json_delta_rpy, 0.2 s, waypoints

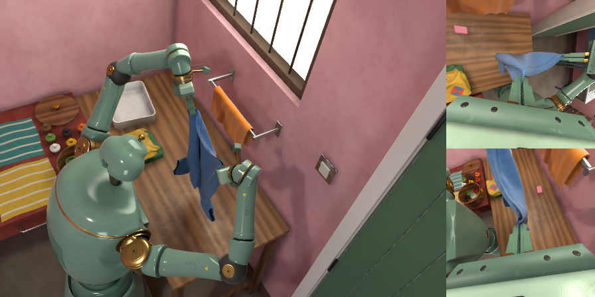R 466 -126 454, 5 64 -77, 100 -7 0, 3. L 454 106 543, 10 -42 -90, -33 -87 36, 3. Base. Camera -95 -833 1672, 39 51 -77, 87 -49 12

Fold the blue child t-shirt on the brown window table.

{"right": {"position": {"x": -7.2, "y": -3.7, "z": 9.7}, "rotation": {"roll": -1.8, "pitch": 0.1, "yaw": 0.5}, "grip": 0.00}, "left": {"position": {"x": -4.0, "y": 4.9, "z": -2.5}, "rotation": {"roll": 1.3, "pitch": -2.6, "yaw": -8.5}, "grip": 0.00}}
